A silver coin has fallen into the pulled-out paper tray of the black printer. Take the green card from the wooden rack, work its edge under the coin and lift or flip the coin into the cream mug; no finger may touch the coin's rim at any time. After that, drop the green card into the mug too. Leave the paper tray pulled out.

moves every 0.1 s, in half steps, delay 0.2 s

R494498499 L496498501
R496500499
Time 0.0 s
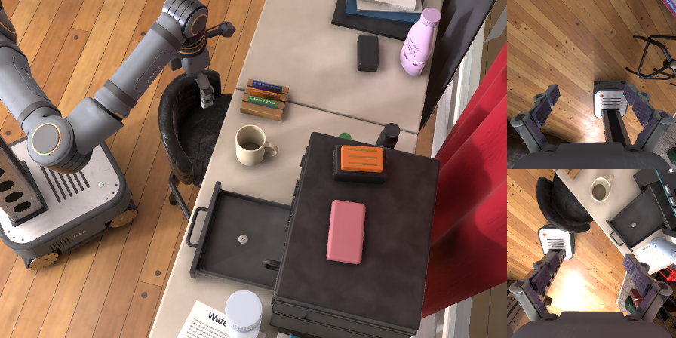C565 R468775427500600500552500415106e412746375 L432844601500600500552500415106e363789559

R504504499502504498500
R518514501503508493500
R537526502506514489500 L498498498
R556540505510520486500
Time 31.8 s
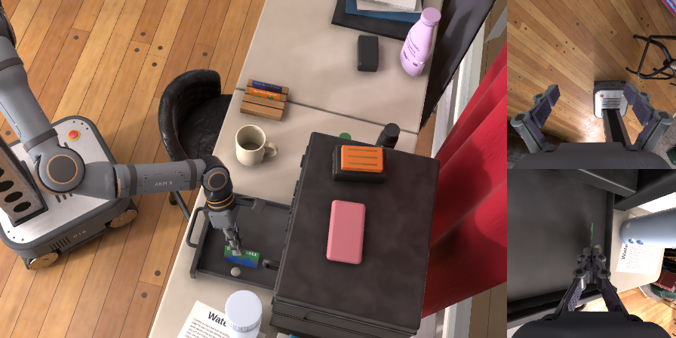C565 R492857363525584452479456413001e402780378 L432844601500600500552500415106e363789559

R498504500
R498506500
R496496501
hold
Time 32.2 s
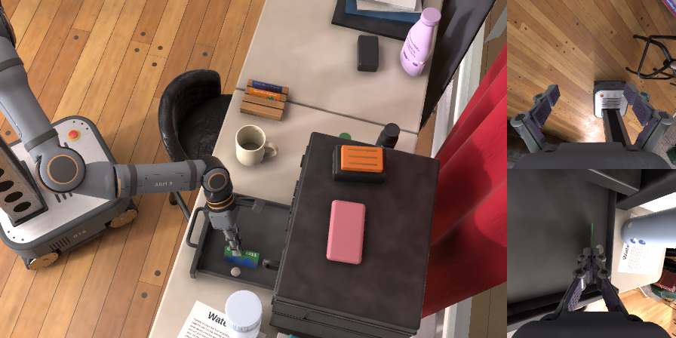C565 R492858363525584452479456413001e402782379 L432844601500600500552500415106e363789559

hold
hold
hold
hold
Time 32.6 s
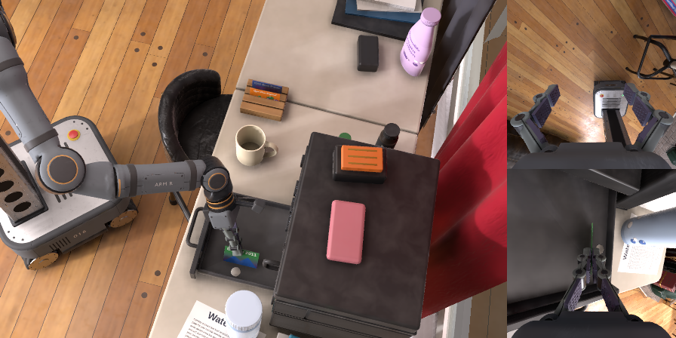C565 R492858363525584452479456413001e402782379 L433844601500600500552500415106e363789559

R497496494
R496496489
R493496481
R492496477
R490498479
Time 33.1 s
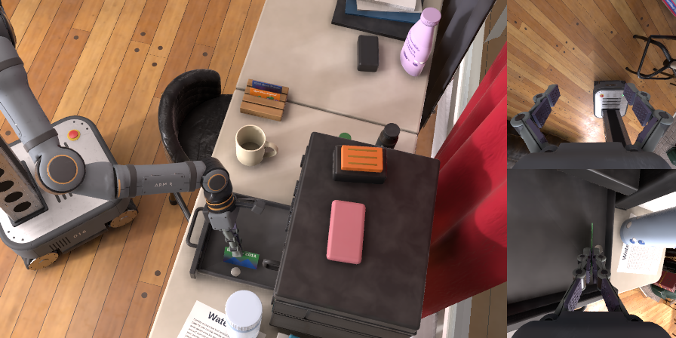C565 R492858362525584452479456413001e402781379 L433844601500600500552500415106e363789559

R493498485
hold
hold
hold
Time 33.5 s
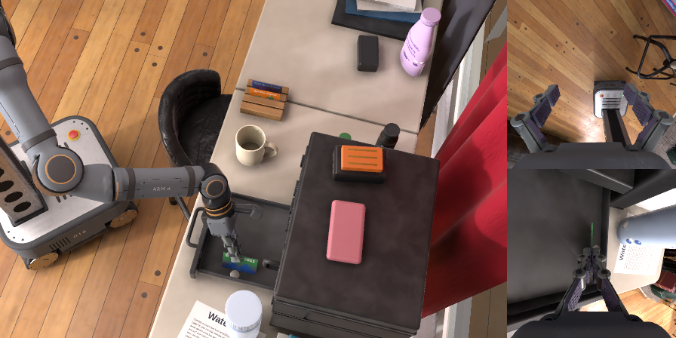C565 R491858359525584452479456412001e401779377 L432844601500600500552500415106e363789559

hold
R495498497
R495498495
R495496497494500501500
R496496499488500502500
R498496502481500505500
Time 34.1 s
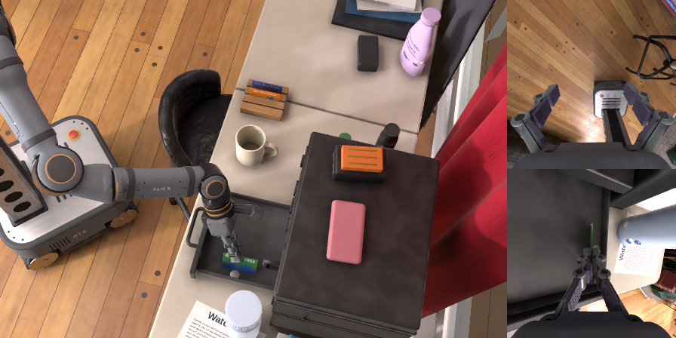C565 R491858359525584452479457412001e401779377 L432844601500600500552500415106e363789559

R499496504475500506500
R497496505473500507500
R497496505472500505500
R496496503472500505500
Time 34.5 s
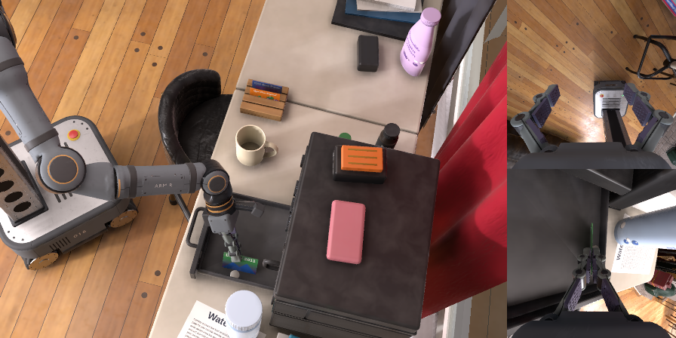C565 R491858360523581446480450416001e402784380 L433844601500600500552500415106e363789559

R496498503472500505500
R496500503471500507500
R496502503471500507500
R496502501473502507500
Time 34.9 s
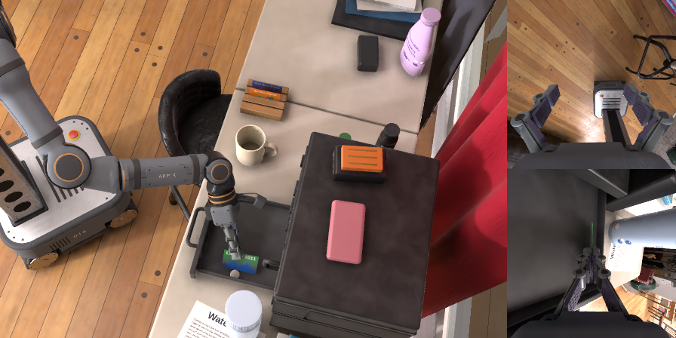C565 R491858361521573435482437424001e402791386 L432844601500600500552500415106e363789559

R496502501473500507500
R496504499473500507500
R496506499473500507500
R496506499475502506500
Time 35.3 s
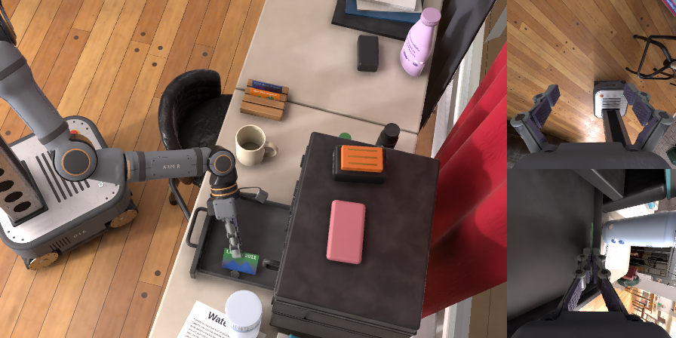C565 R492858362519563424485426435001e404797394 L433844601500600500552500415106e363789559

R496506499475502506500
R496506501475502506500
R498502502474500504500
R497502505474498504500
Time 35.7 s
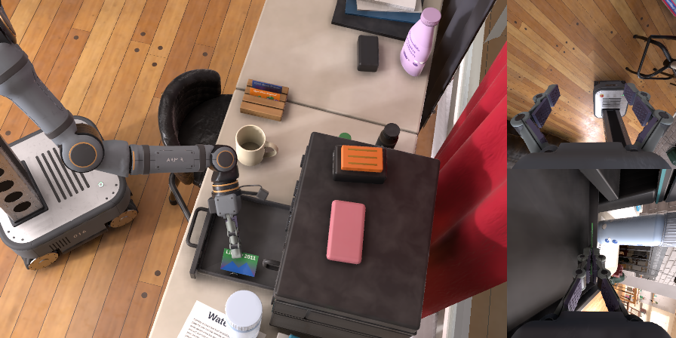C565 R491859362516551416487416447001e406801402 L432844601500600500552500414106e363789559

R496502503477498506500
R496506501483498505500
R498508498
R498512498502500500500
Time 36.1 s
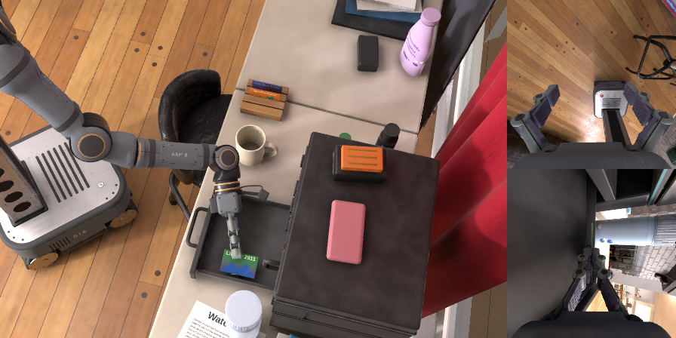C565 R491860362515539409490409460001e409803411 L432844601500600500552500415106e363789559

R495514497510500496500
R495512497513500496500
R495510495513500496500
hold
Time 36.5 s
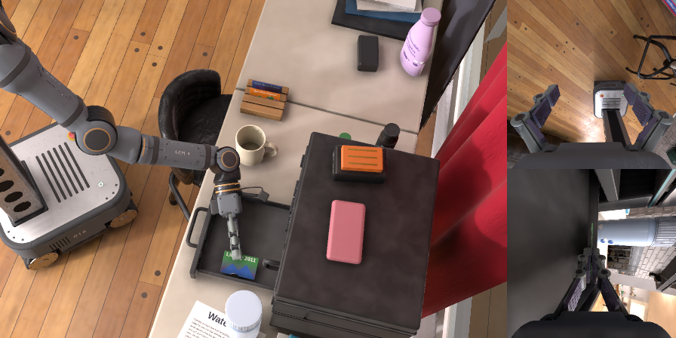C565 R492862362515537408491408462001e411803414 L433844601500600500552500415106e363789559

hold
R496494501500500500500
R496490503496500501500
R497488505490500502500
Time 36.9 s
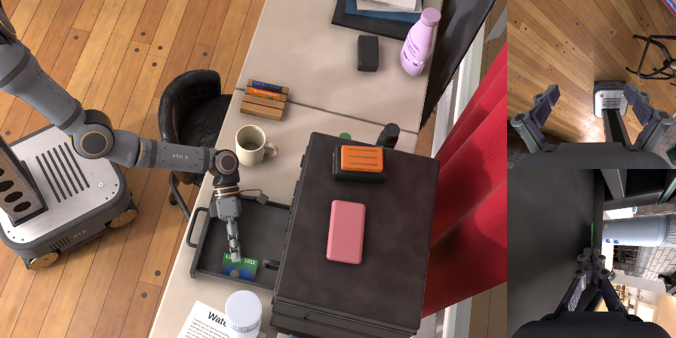C565 R491864361516542411490411456001e410803411 L432844601500600500552500415106e363789559

R497486505484500503500
R497484507482500503500
R499482506481500505500
R499476506477500506500
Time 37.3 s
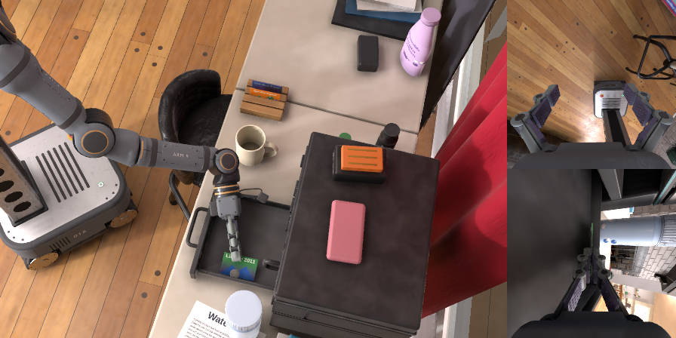C565 R491863361515538409491409460001e410803413 L433844601500600500552500415106e363789559

R497470505475500506500
R497464507474500504500
R497458505478500504500
R497462505482500503500
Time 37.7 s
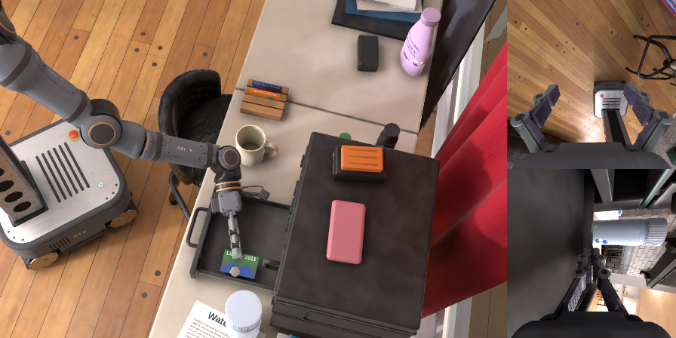C565 R492860362514527405494404472001e414802418 L433844601500600500552500415106e363789559

R496468503486500502500
R494478501
hold
hold
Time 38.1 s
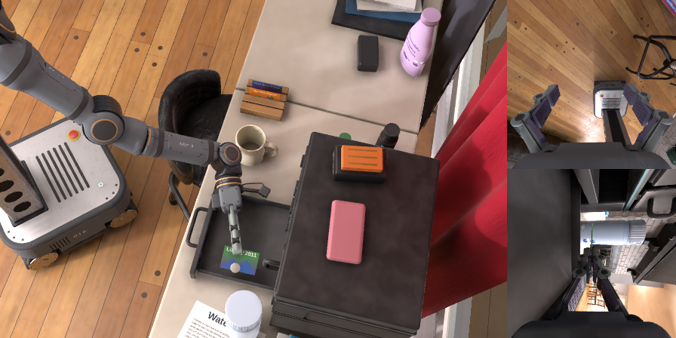C565 R492854363514516402496402483001e415801420 L433844601500600500552500415106e363789559

hold
hold
R496492503496498501500
R497488507494496501500
R498480514488492502500
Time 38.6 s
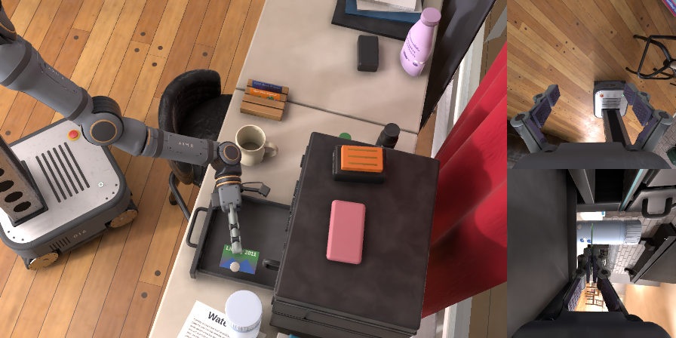C565 R492853363514515402496401485001e414802419 L433844601500600500552500415106e363789559

R498472523484488503500
R498462537480484503500
R495458552478480504500
R494454572480478501500
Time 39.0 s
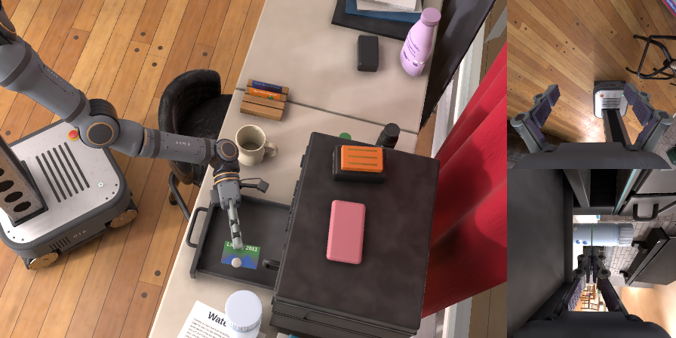C565 R492850365518509402498400491001e412804419 L433844601500600500552500415106e363789559

R491456589480478501500
R490462605484478501500
R486470616488478500500
R484480627494480499500
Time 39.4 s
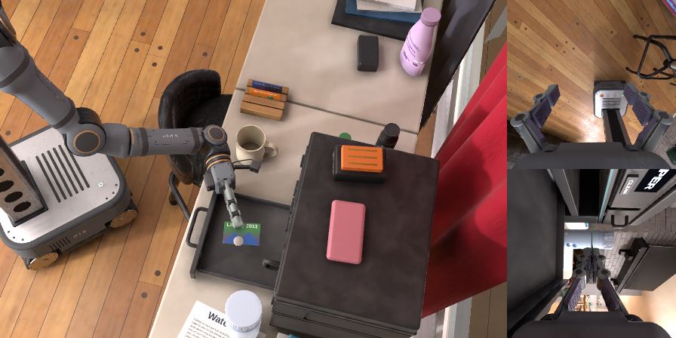C565 R491844377531499405500400502001e403809416 L432844601500600500552500415106e363789559

R480486631498482498500
R479492634498482498500
R477494634498482500500
R477498634500480500500
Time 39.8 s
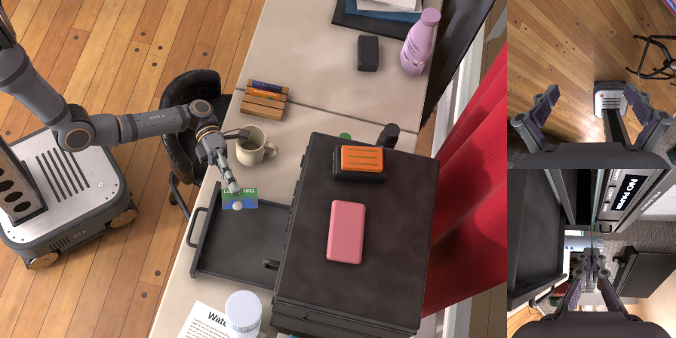C565 R489841401543496410500400505001e393815424 L433844601500600500552500415106e363789559

R476500630500480502500
R479504621501482504500
R480506609499484508500
R486506592500486510500
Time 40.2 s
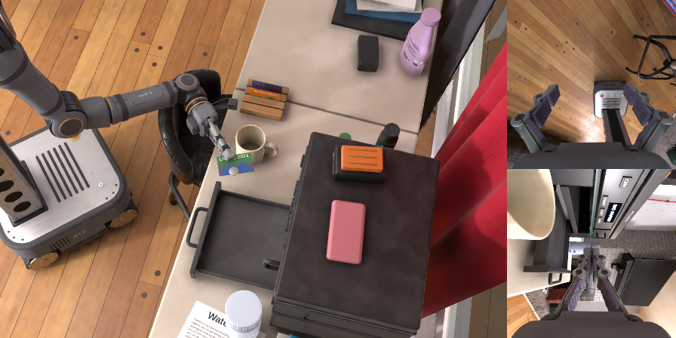C565 R485841420551496414500400505001e388818432 L432844601500600500552500415106e363789559

R488506573500488510500
R493506552499492508500
R496504533501494508500
hold
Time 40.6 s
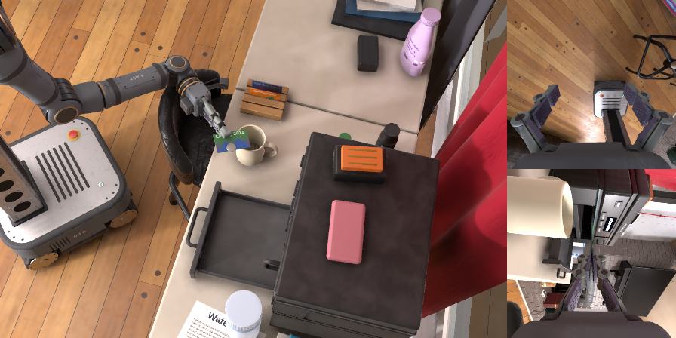C565 R483842436558499418505400505001e383819442 L432844601500600500552500415106e363789559

R499500506
hold
hold
hold
hold
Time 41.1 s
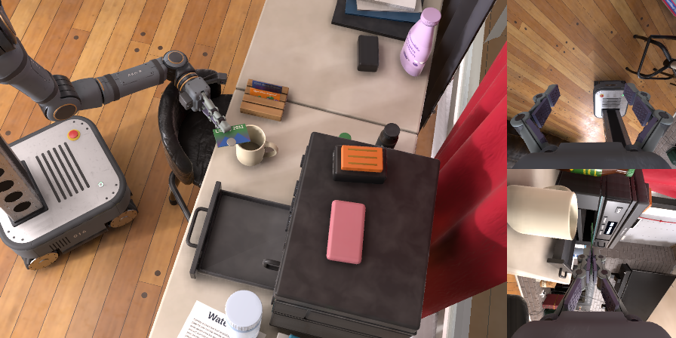C565 R483843439559501419508400505001e382819444 L432844601500600500552500415106e363789559

hold
hold
R500500498
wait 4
R498498500497500505500
R501500504494500511500
R503500508492500522500
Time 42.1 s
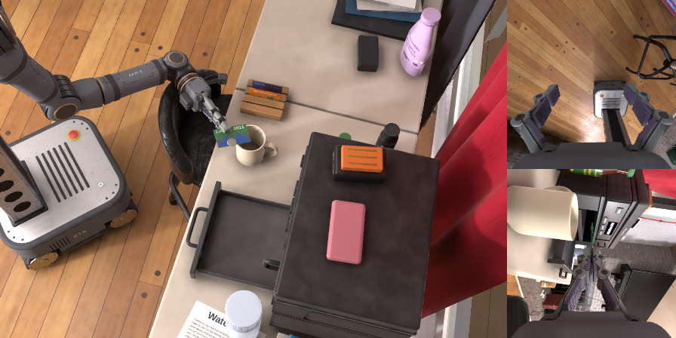C565 R483843439559501419508400505001e382819444 L432844601500600500552500415106e363789559

R506502511489500532500
R508502511486500539500
R510500510485500543500
R511498506486500545500
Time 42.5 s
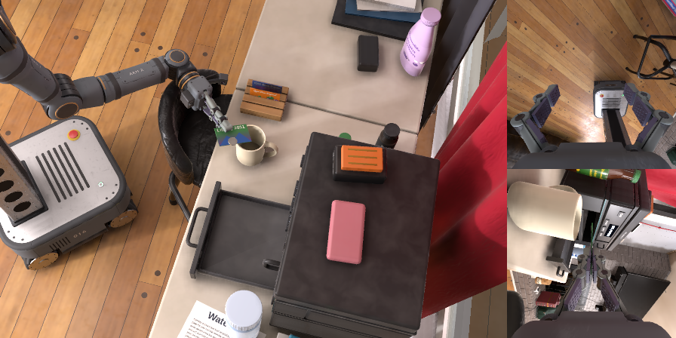C565 R484843440559504419519402509001e383818445 L432844601500600500552500415106e363789559

R513496504486500545500
R514496500486500545500
R514494500488498545500
R516494499488498547500
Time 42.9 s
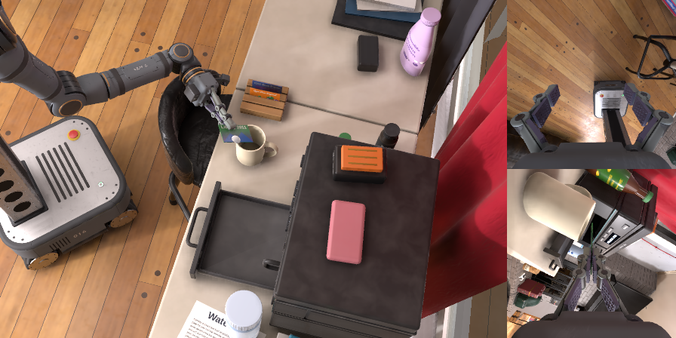C565 R486844441557512419543411517001e385818446 L432844601500600500552500415106e363789559

R516494497488496547500
R518494497488494547500
R518496497488492545500
R516498497488490545500
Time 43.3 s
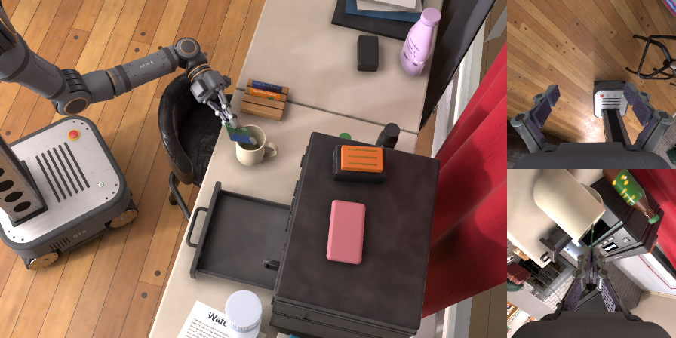C565 R489843441553520418565428524001e389816447 L432844601500600500552500415106e363789559

R516500499488490545500
R514502500487488543500
R514502500488488539500
R510502500491488530500
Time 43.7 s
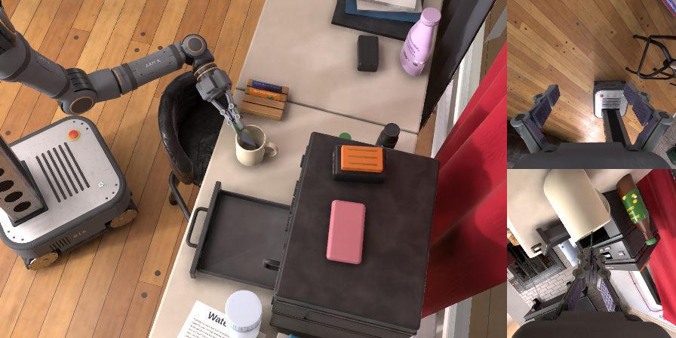C565 R492843441551528419580450533001e393815447 L432844601500600500552500415106e363789559

R508500499494492521500
R504500499496496513500
hold
R498498500
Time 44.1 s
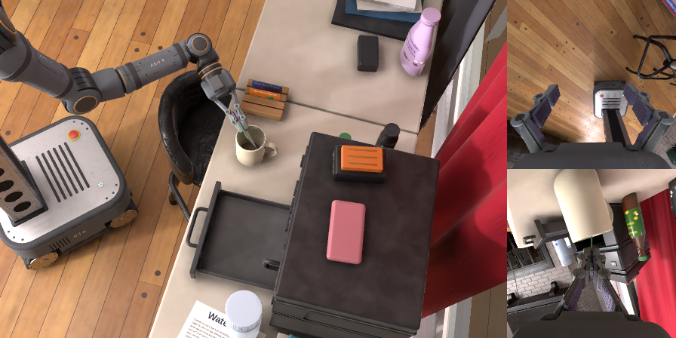C565 R494844441550533420586469541001e395814447 L432844601500600500552500415106e363789559

hold
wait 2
R498498498500500500511
hold
hold
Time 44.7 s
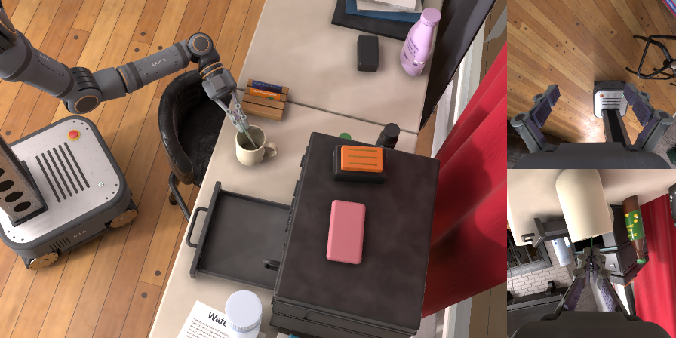C565 R494844441550534420586471541001e396814447 L432844601500600500552500415106e363789559

hold
R498496500
hold
hold
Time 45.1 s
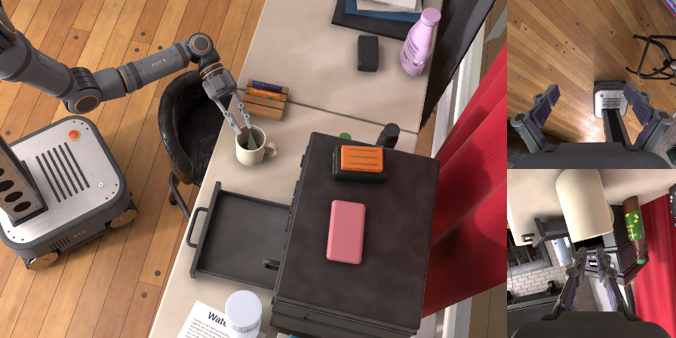C565 R495844441550534420586471541017e396814447 L432844601500600500552500415106e363789559

hold
R498496498500500500517
R498486498
R498470498500500500535
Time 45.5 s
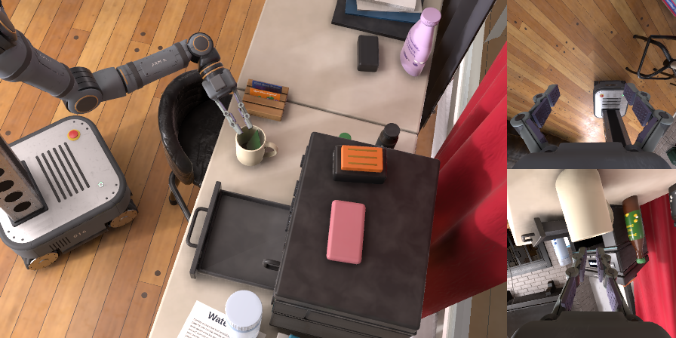C565 R495844441550534420586471541017e396814447 L432844601500600500552500415106e363789559

R500442498
R501418496500500500539
R510398488
R517386481500500498522
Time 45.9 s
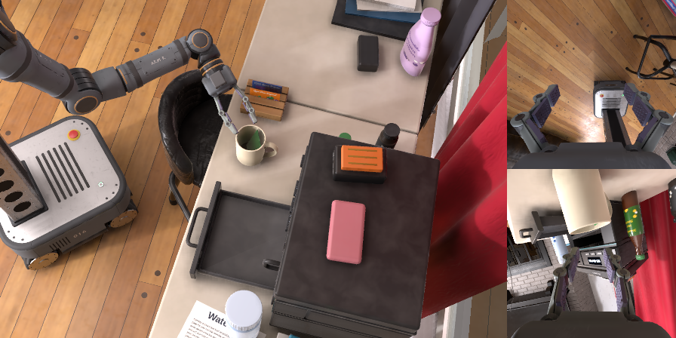C565 R495838441550534420586471541051e395814446 L432844601500600500552500415106e363789559

R524382474
R526388473
R522408476
R517432483
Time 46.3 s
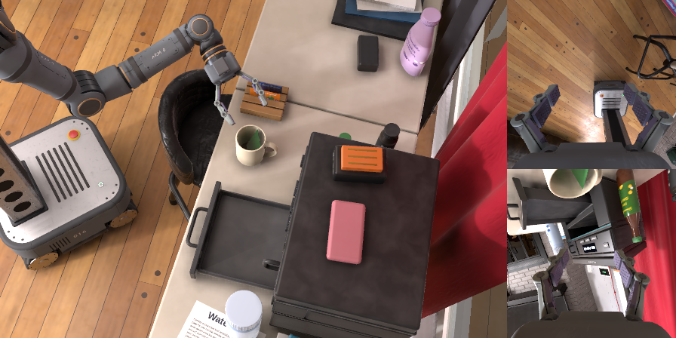C565 R498820438550534420586471542080e398813444 L432844601500600500552500415106e363789559

R508460488
hold
hold
hold
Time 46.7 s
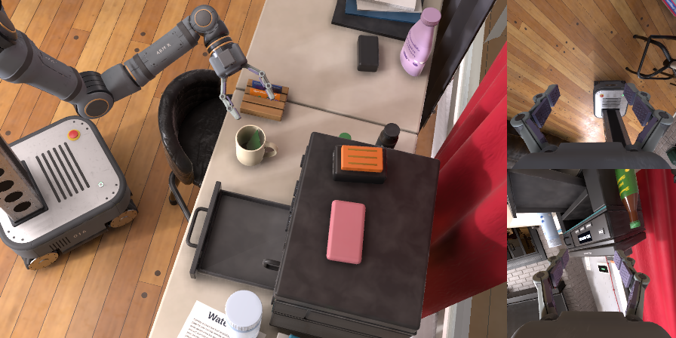C565 R501809435550534420586471541080e404811442 L433844601500600500552500415106e363789559

R498498500
hold
hold
hold
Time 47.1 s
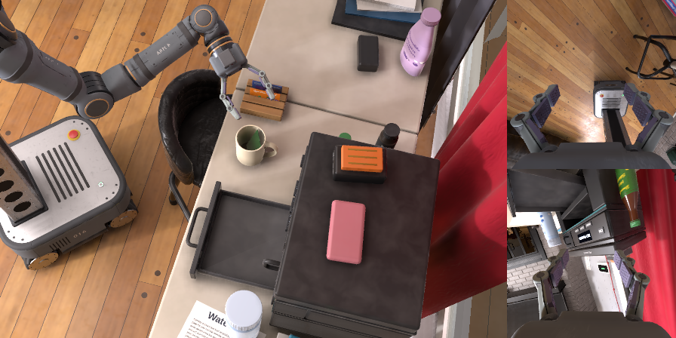C565 R501809435550534420586471542080e404811441 L432844601500600500552500415106e363789559

hold
hold
hold
hold
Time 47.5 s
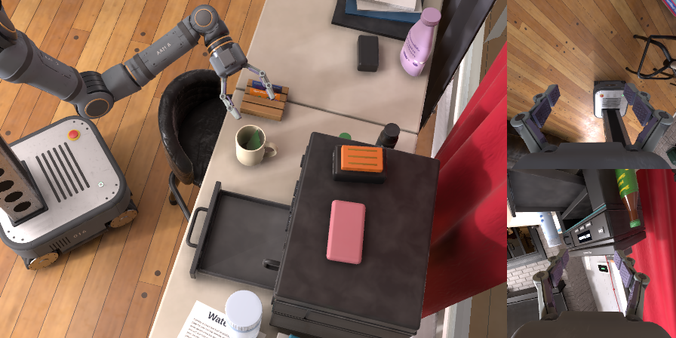C565 R501809435550534420586471542080e404811441 L432844601500600500552500415106e363789559

done
